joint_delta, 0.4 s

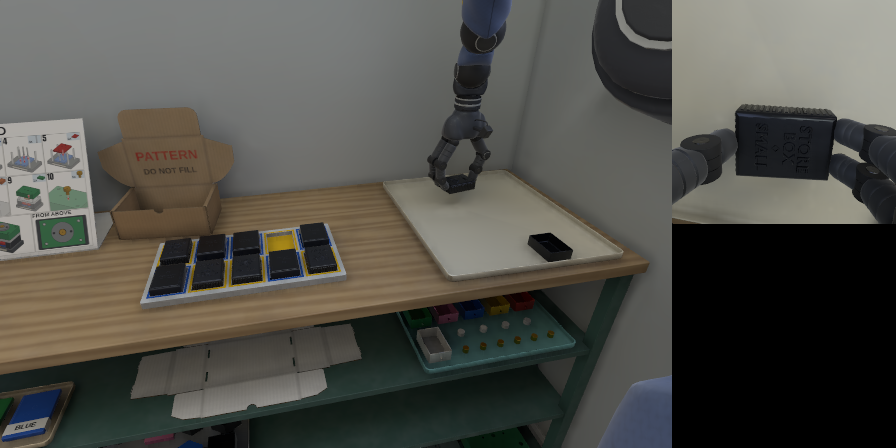R joints 20 129 -123 99 7 26 66, -189 -946 79, -1 -1 -100, 99 12 -1, 72, tips 0 -47 176, 15 47 178, -15 47 178. Torso joints 736. Base. Camera 337 -80 498, -20 -85 -49, -97 24 -2

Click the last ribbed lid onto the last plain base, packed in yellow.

R431515454611598431189485t500527494i500478497m500478497 T498 B500500500
